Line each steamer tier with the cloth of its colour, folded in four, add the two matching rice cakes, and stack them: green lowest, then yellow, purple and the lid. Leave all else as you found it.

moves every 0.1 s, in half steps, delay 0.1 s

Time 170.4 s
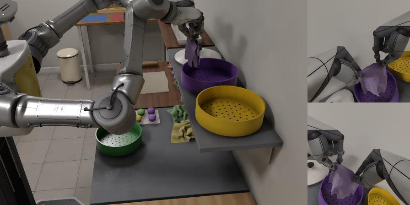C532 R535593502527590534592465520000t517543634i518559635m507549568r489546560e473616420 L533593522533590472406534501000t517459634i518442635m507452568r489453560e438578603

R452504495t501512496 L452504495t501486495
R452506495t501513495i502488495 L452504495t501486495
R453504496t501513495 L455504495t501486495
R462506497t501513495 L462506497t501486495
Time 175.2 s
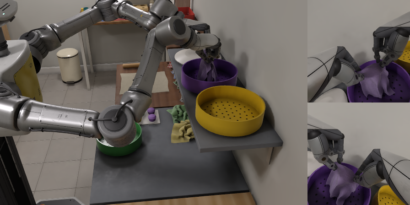C532 R552616504524591533593468520000t517543634i518559635m507549568r489546560e473629422 L550616524530591472405532501000t517458634i518442635m507452568r489453560e446591601

R515514502499500501500t501513495 L514514501501500501500t501486495
R514514501499502501500t501513495 L514512501t501486495
R511514501t501513495 L511512501499500501500t501486495
R510514499501500501500t501513495 L511514501499498501500t501486495
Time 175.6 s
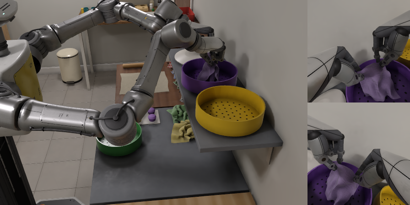C532 R556619505523592533593470520000t517543634i518559635m507549568r489546560e474629423 L554619524529592472405531501000t517458634i518442635m507452568r489453560e448593598

R510514502500500503500t501513495 L510514502500498503500t501486495
R508514500t501513495 L510516502t501486495e509504483
R508514500t501513496 L508516500500500503500t501486495e509504483
R508514500500500503500t501513496 L508514500t501486495
